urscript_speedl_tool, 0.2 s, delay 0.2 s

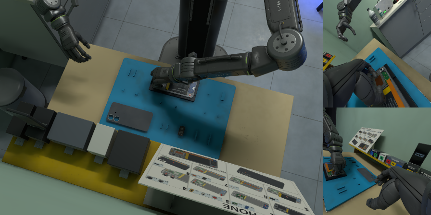R -294 925 532, 48 87 -15, 16 -25 -95, 43, tips 13 11 105, 18 67 105, 3 67 105, -10 67 102, -23 69 92. L -32 1043 471, -5 100 2, 96 6 -27, 13, tips 14 -20 90, 15 -54 91, 5 -37 62, -8 -34 55, -18 -33 50. Base. Camera 1068, -3 95 33, 100 3 0

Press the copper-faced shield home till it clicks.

speedl(in_tool([0.003, 0.000, 0.000, 0.00, 0.00, 0.00]), a=5) # right
rq_move(119) # right
set_thumb([0.000, 0.000, 0.000]) # right
set_index([0.000, 0.000, 0.000]) # right
set_middle([0.000, 0.000, 0.000]) # right
set_ring([0.000, 0.000, 0.000]) # right
set_little([0.000, 0.000, 0.000]) # right
speedl(in_tool([-0.001, 0.000, -0.015, 0.00, 0.00, 0.00]), a=5) # left
rq_move(236) # left
set_thumb([0.000, -0.006, -0.001]) # left
set_index([0.000, 0.000, 0.000]) # left
set_middle([0.000, 0.000, 0.000]) # left
set_ring([0.000, 0.000, 0.000]) # left
set_little([0.000, 0.000, 0.000]) # left
set_base([0.000, 0.000, 0.00])
